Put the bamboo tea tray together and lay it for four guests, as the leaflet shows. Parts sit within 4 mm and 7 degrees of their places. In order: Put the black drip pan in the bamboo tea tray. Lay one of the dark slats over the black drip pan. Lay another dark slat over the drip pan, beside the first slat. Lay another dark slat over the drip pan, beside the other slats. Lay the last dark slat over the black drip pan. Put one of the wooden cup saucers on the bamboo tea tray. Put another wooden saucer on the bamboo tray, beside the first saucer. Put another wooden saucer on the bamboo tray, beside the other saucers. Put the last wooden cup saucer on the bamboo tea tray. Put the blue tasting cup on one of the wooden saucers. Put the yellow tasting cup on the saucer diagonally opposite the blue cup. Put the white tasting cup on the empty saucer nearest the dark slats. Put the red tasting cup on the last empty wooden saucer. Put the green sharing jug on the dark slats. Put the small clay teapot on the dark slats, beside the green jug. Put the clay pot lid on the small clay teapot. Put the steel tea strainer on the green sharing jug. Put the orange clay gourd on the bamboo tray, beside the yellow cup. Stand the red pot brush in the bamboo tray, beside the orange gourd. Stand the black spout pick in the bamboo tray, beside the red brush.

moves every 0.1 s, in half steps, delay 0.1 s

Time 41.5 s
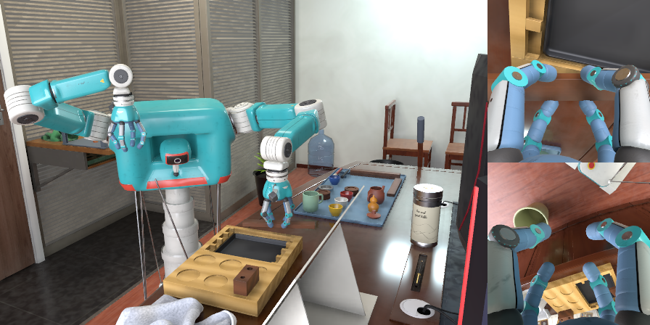C515 R410569571500600500600500493051t500468623i532500623m500532623r468500623e341534558 L518620528500600501415500447037t500525623i525500622m500475622r474500623e550556591

L422504429498524500500i484502493m499517492r519502491
L431502439498522500500i483502493m499517493r519502492
L444502452500516500500i483502493m499517493r518502492
L467506471500510500500i483502493m499517493r518502492
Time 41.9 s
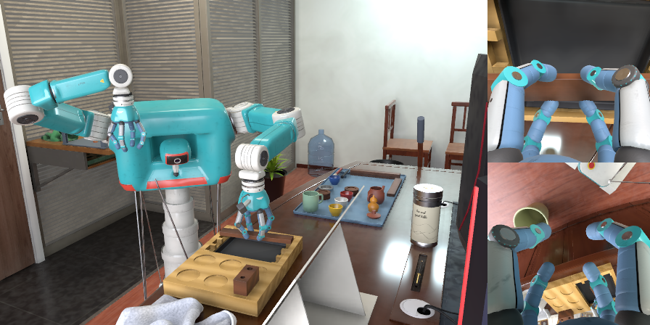C515 R410569571500600500600500493051t500468623i532500623m500532623r468500623e341534558 L503622514500600501408501461037t500525623i525500622m500475622r475500623e531560579

L488510487i483502493m499517493r518502492
L498506498i483502493m499517493r519502492
Li483502493m499517493r519502492
Li483502493m499517493r519502492
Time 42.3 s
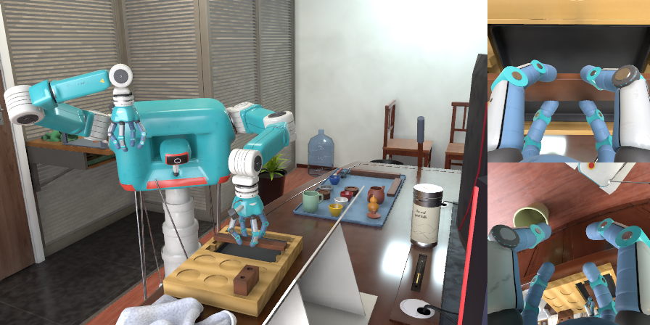C515 R410569571500600500600500493051t500468623i532500623m500532623r468500623e341534558 L501623512500600501407500463037t500525623i525500622m500475622r475500623e528561578

Li483502493m499517493r519502492
L502498502i483502493m499517493r519502492
L499502504500500502500i483502493m498517493r519502492
L497504505i483502493m498517493r519502492
L497506505500500502500i483503493m498517493r519503492
